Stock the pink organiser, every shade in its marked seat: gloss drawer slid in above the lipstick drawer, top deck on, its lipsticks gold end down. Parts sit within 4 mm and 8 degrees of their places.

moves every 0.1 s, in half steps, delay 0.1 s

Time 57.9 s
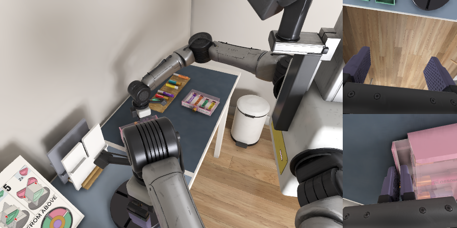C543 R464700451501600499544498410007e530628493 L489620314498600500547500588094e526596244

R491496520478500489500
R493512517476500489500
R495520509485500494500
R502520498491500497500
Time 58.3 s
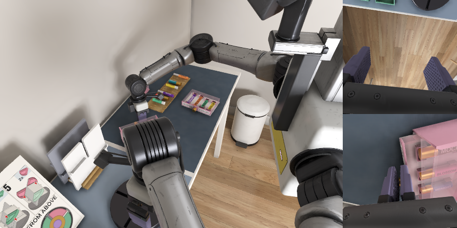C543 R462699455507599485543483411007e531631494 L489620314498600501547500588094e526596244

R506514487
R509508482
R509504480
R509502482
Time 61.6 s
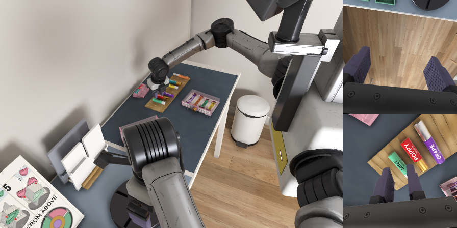C543 R479693496489597521580496560025e557622514 L489620314498600501547500588094e526596244

R528508564501448508500e569498528
R522506549501462506500
R513504532499476504500
R506504515498488502500
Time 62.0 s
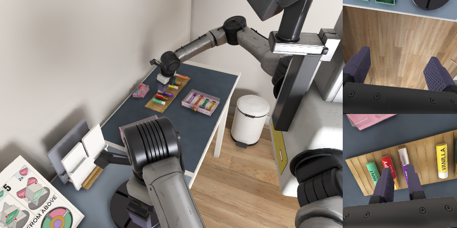C543 R485694509476596515552499586025e571623520 L489620314498600501547500588094e526596244

hold
hold
hold
R500510498
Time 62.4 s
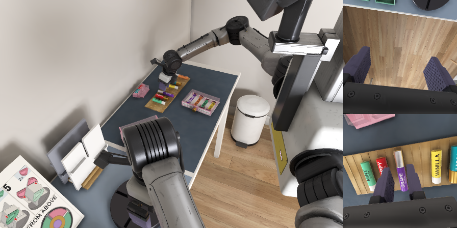C543 R486695511474596513547500588025e573623521 L489620314498600500547500588094e526596244

R500520498
R500532500
R500538500
R500532500
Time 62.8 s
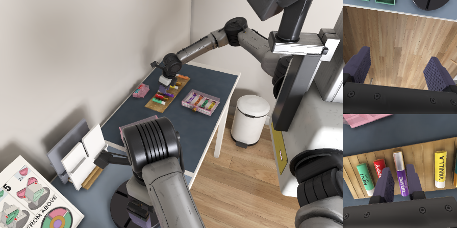C543 R486700511474596513547500588025e572624521 L489620314498600500547500588094e526596244

R500518500
R500508500
hold
hold
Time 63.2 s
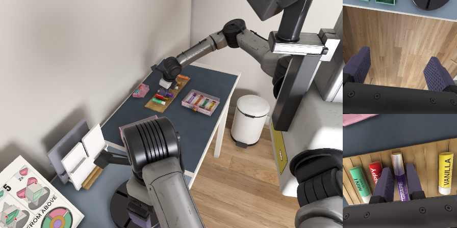C543 R486704511474596513547500588025e571626520 L489620314498600500547500588094e526596244

R500500500500500500486
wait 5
R500500500500500500494
hold
hold
R500492500
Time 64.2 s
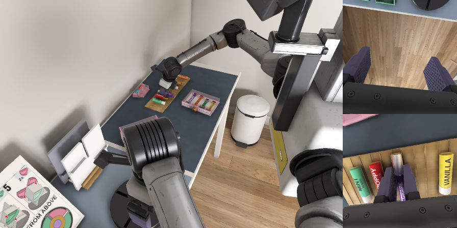C543 R486704511474596513547500588016e571626520 L489620314498600500547500588094e526596244

R502482500500502500500
R506470499500510500500
R512462498500516500500
R516466498500524500500
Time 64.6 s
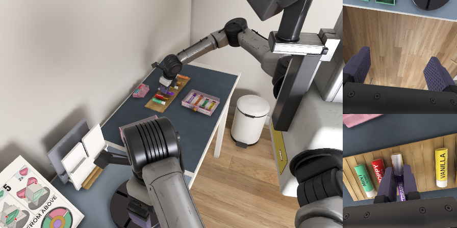C543 R487699511475596515551500586016e572625521 L489620314498600501547500588094e526596244

R520474497500532500500
R524484496500536500500
R524490496500536500500e507490503
R524496496500536498500
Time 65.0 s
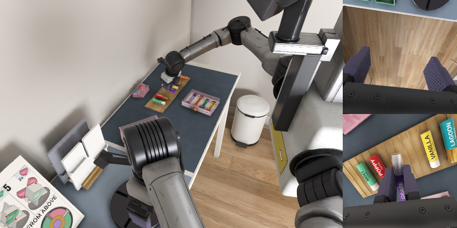C543 R492694510479596520570501571016e576623522 L489620314498600501547500588094e526596244

R524498496500536498500
R523500494500536500500
R525500494500536500500
R525498494500536500500
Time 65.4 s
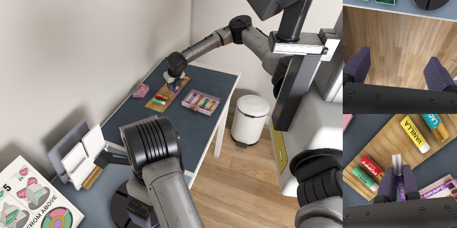C543 R497694509485596525587500549016e577623522 L489620314498600501547500588094e526596244

R524498496500536500500
R524500496500534498500
R525500494500534498500
R527500494500536500500
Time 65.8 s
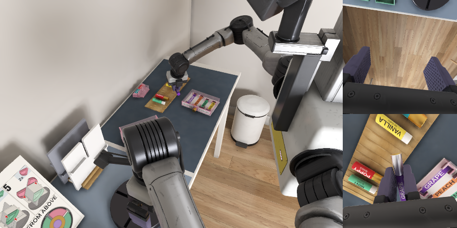C543 R502693508493596528597500524016e578623522 L489620314498600500547500588094e526596244

R527502494500536500500
R527502494500536500500
R529500493500536500500
R531502493500536500500
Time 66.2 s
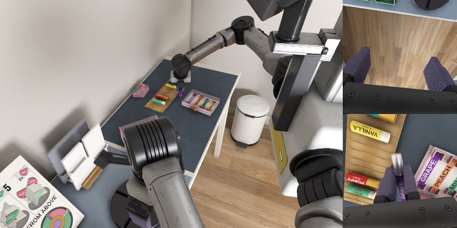C543 R508693507501596529600500496016e580624523 L489620314498600500547500588094e526596244

R533504493500536498500
R535504491500536498500e509494503
R535504491500536500500
R537506490500534500500
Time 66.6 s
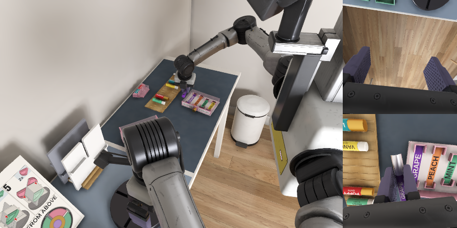C543 R516694505509596528595500469016e582623523 L489620314498600501547500588094e526596244

R539508490500530500500
R529506492500524500500
R519504495500516500500
R510502498
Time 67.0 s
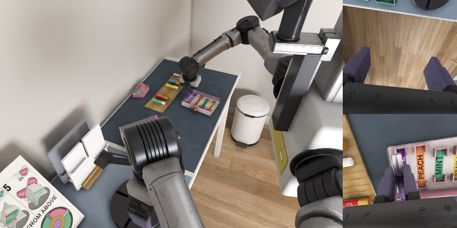C543 R523696503514596525587500450016e586624524 L489620314498600500547500588094e526596244

hold
hold
hold
R500508500
R500516500
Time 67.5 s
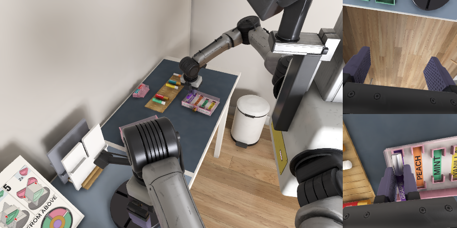C543 R524696503515596525586500449016e587624524 L489620314498600500547500588094e526596244

R500524500
R498528500
R500526500
R500522500
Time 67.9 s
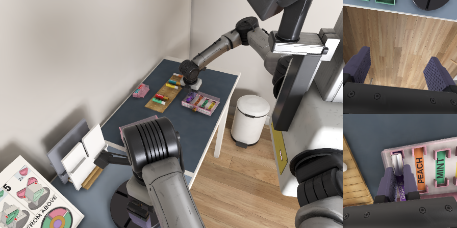C543 R524701503515596525586500449016e585625524 L489620314498600500547500588094e526596244

R500516500
R500510500
hold
hold
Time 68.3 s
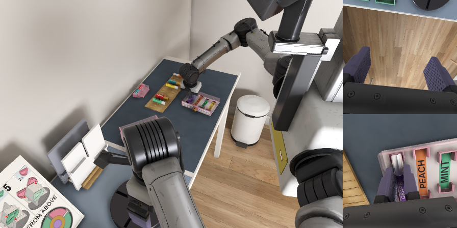C543 R524704503515596525586500449016e584626524 L489620314498600500547500588094e526596244

R500500500500502500510
R500500500500502500504
hold
hold
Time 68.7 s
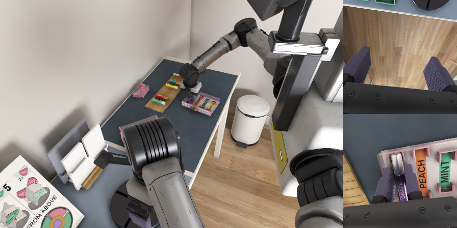C543 R524704503515596525585500448025e584626524 L489620314498600500547500588094e526596244

hold
hold
hold
R502496498
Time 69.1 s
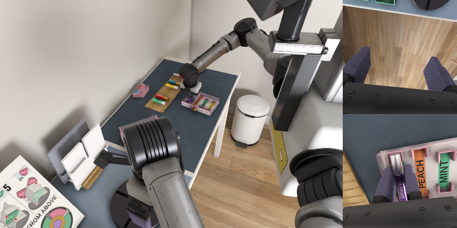C543 R524704503515596525585500448020e584626524 L489620314498600500547500588094e526596244

R502488498
R500474500
R500464502500498498500
R497456509500492498500
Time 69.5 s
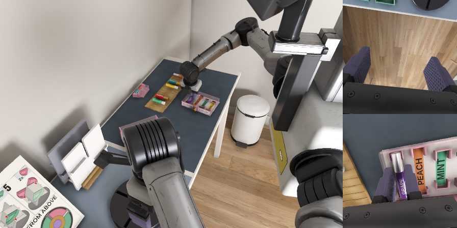C543 R524700503515596525586500448020e585626524 L489620314498600500547500588094e526596244

R495456517502486500506
R494468527506476497500
R489480536506468497500
R488490540506466497500
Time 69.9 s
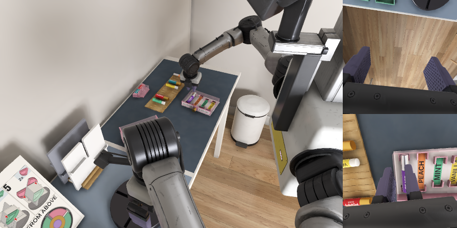C543 R523692507513595529592500461020e588624524 L489620314498600501547500588094e526596244

R488498542508464499500
R486500543508464499500
R486500541508464499500
R486500541508464501500
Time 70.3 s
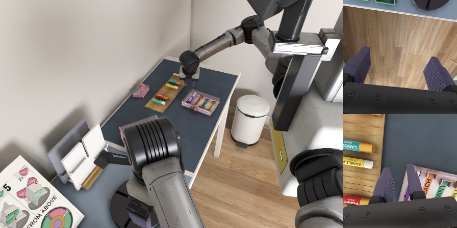C543 R520692516506593535599500484026e591624525 L489620314498600501547500588094e526596244

R486500541508464501500
R488500542508464501500
R486498541508464501500
R486498541506462501500
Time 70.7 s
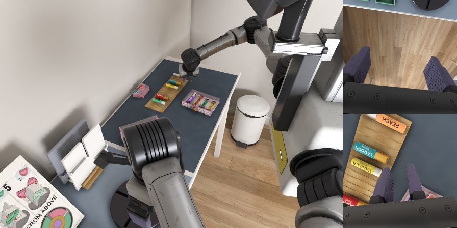C543 R517692526494591542599500515026e594624525 L489620314498600501547500588094e526596244

R486498541507462503500
R486500539509464503500
R486500539507464503500
R486500539507464505500
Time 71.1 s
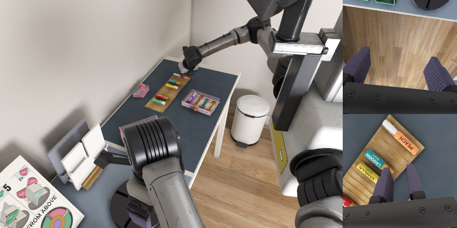C543 R513691535481588543591499542026e599624525 L489620314498600501547500588094e526596244

R486500539507464505500
R487502536507464505500
R487502534505464505500
R487502532505464505500
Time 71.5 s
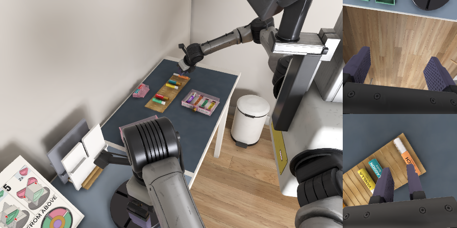C543 R510692543466585540576500565026e602624525 L489620314498600501547500588094e526596244

R487502532505464505500
R488506530505466507500
R489508524505468507500
R494508515503474504500
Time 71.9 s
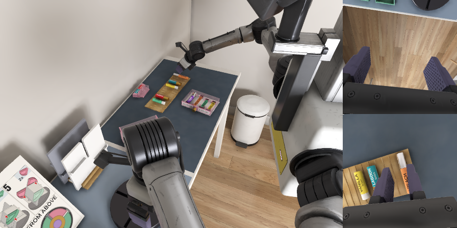C543 R507693550453582532556500583026e605624525 L489620314498600501547500588094e526596244

R495506509502484502500
hold
R500502500500498502500
hold
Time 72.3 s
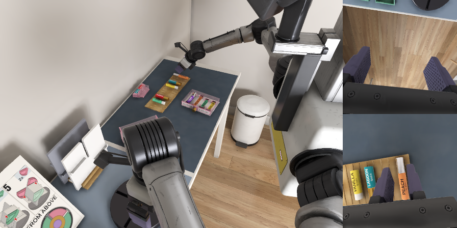C543 R507694551448581528547500588026e605625525 L489620314498600500547500588094e526596244

hold
R500510500
R500522500
R500532498500500498500
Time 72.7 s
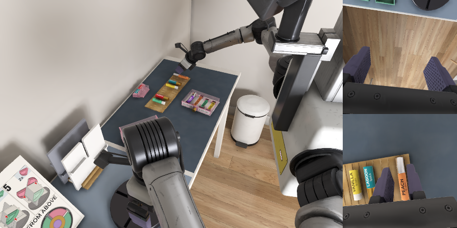C543 R507695551448581528547500588026e605625525 L489620314498600501547500588094e526596244

R500536498
R500530500
R500520500
hold
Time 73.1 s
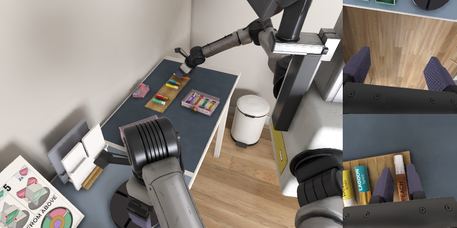C543 R507702551448581528547500588026e602626525 L489620314498600500547500588094e526596244

hold
hold
R500500500500500500485
R500502500
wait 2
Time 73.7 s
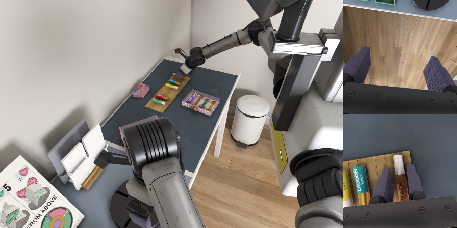C543 R507703551448581528547500588026e601626525 L489620314498600500547500588094e526596244

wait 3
R500500500500500500494
hold
hold
R500490500
R502480498500502500500
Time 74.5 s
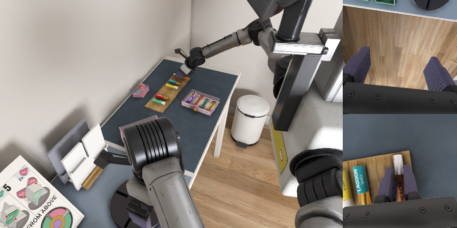C543 R507703551448581528547500588016e601626525 L489620314498600500547500588094e526596244

R503468493500508500500
R506460489500516500500
R509464480500524500500
R512474474500530500500
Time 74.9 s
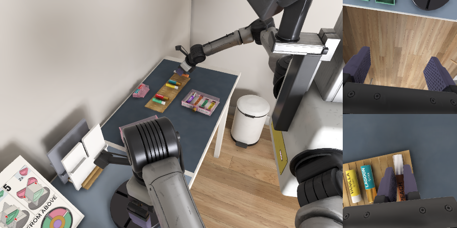C543 R508696550450581531552500585016e604625525 L489620314498600501547500588094e526596244

R514486470500534500500
R516494469500536500500
R515498467500536500500
R515498467500536500500
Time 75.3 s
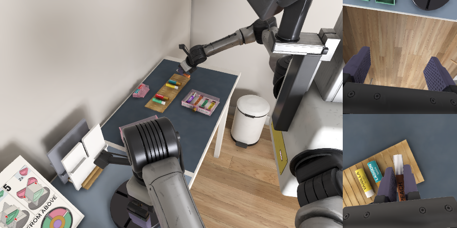C543 R511693544459581542572500570016e605625525 L489620314498600500547500588094e526596244

R515500467500536500500
R518500469500536500500
R518500469500536500500
R515500467500536500500
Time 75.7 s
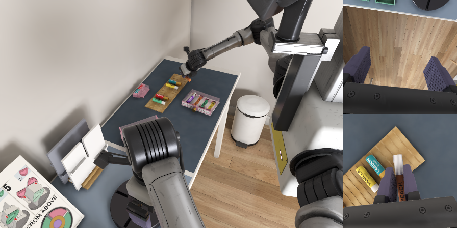C543 R514692536472581552588500547016e602625525 L489620314498600500547500588094e526596244

R515500465500536500500
R517500465500538498500
R519500463498538498500
R519502463498536500500e472496500
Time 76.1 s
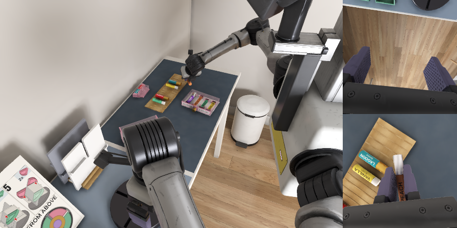C543 R518692529488581558598500521016e597626525 L489620314498600500547500588094e526596244

R520502460500536500500
R520500459500536500500
R521504454500536498500
R521504454500536498500
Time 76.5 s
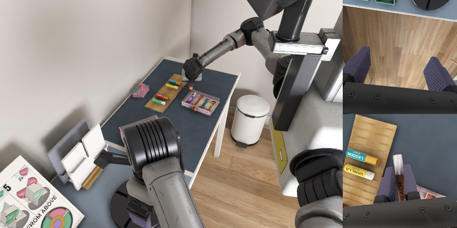C543 R522692520503581559600500494016e591626524 L489620314498600500547500588094e526596244

R521504450500536500500
R524506446500536500500
R526508443500536500500
R524506444500532500500
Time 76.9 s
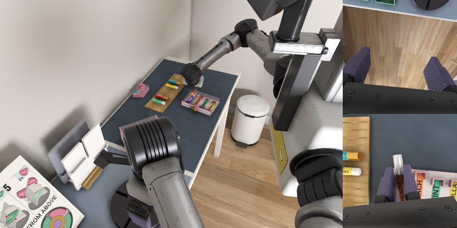C543 R528693509520581555594500467016e584628523 L489620314498600500547500588094e526596244

R518506457500524500500
R512506470500516500500
R508502485
hold
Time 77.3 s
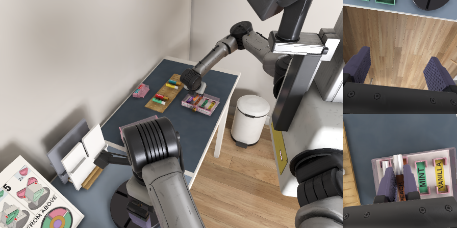C543 R532695499530581551586500449016e579630522 L489620314498600500547500588094e526596244

R500500500498500498500
hold
R498500500500500500500
hold
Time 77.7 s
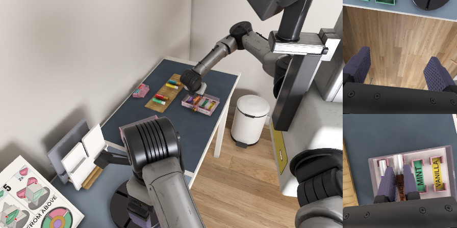C543 R532695499531581550586499449016e579630522 L489620314498600500547500588094e526596244

R500508500
R498516500
R498524500
R500528500
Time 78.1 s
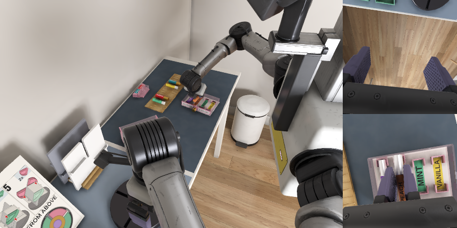C543 R532697499530581550586500449016e578630522 L489620314498600500547500588094e526596244

R500526500
R500520500
R500514500
R500510500
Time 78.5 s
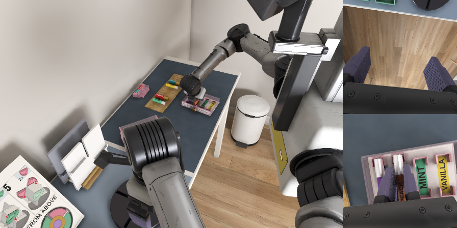C543 R532702499530581550586500449016e577632521 L489620314498600500547500588094e526596244

hold
R500502500
hold
hold
R500500500500500500510
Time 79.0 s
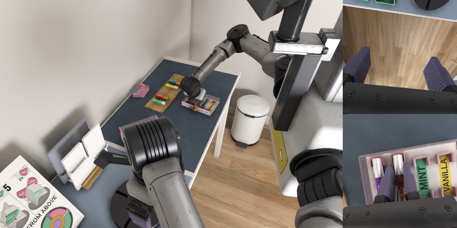C543 R532703499530581550586500449016e577633521 L489620314498600500547500588094e526596244

R500500500500500500506
hold
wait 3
R500498500
R500490500
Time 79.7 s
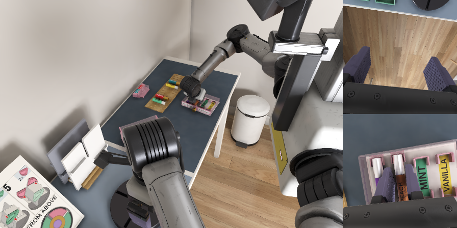C543 R532703499530581550586500449022e577633521 L489620314498600500547500588094e526596244

R500480500
R498466500500498500500
R492456499500494500500
R482456501500486500500
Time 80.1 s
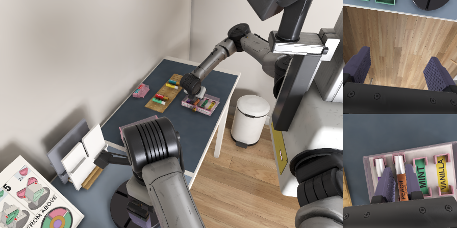C543 R532699499530581551586500449022e578632522 L489620314498600500547500588094e526596244

R472462500500478500505e494482501
R462476500500470500500e486484498
R456490501500466500500
R454498501500462500500
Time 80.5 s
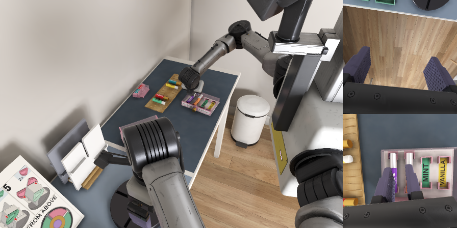C543 R526691499521581554593500464024e577628522 L489620314498600501547500588094e526596244

R453500499500462500500
R453500499500462500500
R451500499500462502500
R451500499500462502500
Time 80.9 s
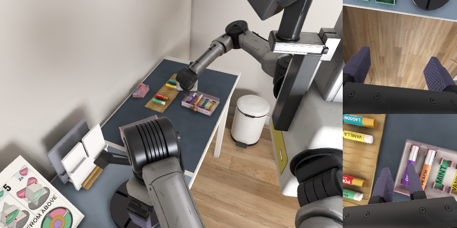C543 R515691499505581558600499492027e573628521 L489620314498600500547500588094e526595244

R451500497500462500500
R451500497500460500500
R453500497500460502500
R453500497500462502500
